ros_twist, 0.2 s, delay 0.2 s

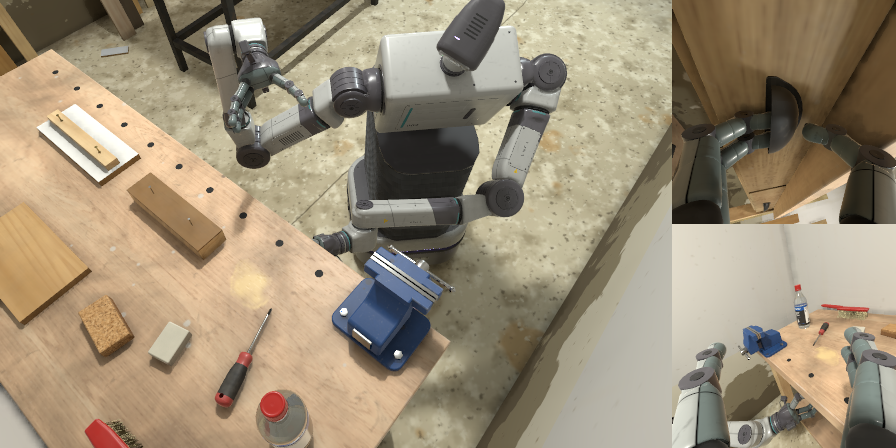R 403 -451 393, 98 17 -7, 15 -97 -18, 126, tips 0 -75 146, 12 74 147, -12 74 147. L 564 -463 49, 39 -89 24, -10 22 97, 24, tips 0 27 130, 12 -14 130, -12 -15 131. Camera 1088 -356 1014, -54 3 -84, 8 100 -2

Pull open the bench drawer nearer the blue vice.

right_twist: {linear: {x: 0.000, y: 0.000, z: 0.000}, angular: {x: 0.00, y: 0.00, z: 0.00}}
right_gripper: {position: 0.126}
right_thumb: {thumb_x: 0.000, thumb_y: 0.000, thumb_z: 0.000}
right_index: {index_x: 0.000, index_y: 0.000, index_z: 0.000}
right_middle: {middle_x: 0.000, middle_y: 0.000, middle_z: 0.000}
left_twist: {linear: {x: 0.000, y: 0.001, z: 0.000}, angular: {x: 0.00, y: 0.00, z: 0.00}}
left_gripper: {position: 0.007}
left_thumb: {thumb_x: 0.000, thumb_y: -0.020, thumb_z: 0.000}
left_index: {index_x: 0.000, index_y: 0.021, index_z: 0.004}
left_middle: {middle_x: 0.000, middle_y: 0.018, middle_z: 0.002}
